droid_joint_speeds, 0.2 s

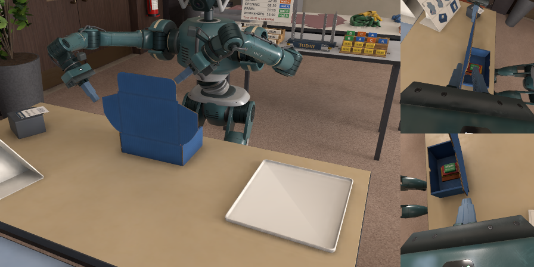R joints 99 47 -93 70 130 -81 -68, 555 -218 202, 0 61 -79, 100 0 0, 0. L joints 97 37 -69 66 125 -87 -53, 557 128 322, 1 -75 -66, -100 0 -2, 24. Torso joints 302. Base. Camera 1596 650 709, -82 -36 -45, -40 92 -1

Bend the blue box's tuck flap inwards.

[0.00, 0.00, 0.00, -0.01, 0.00, 0.00, 0.00, 1.00, 0.00, -0.01, 0.00, 0.00, -0.01, 0.00, -0.02, 0.78, 0.000, 0.000, 0.000, 0.00]
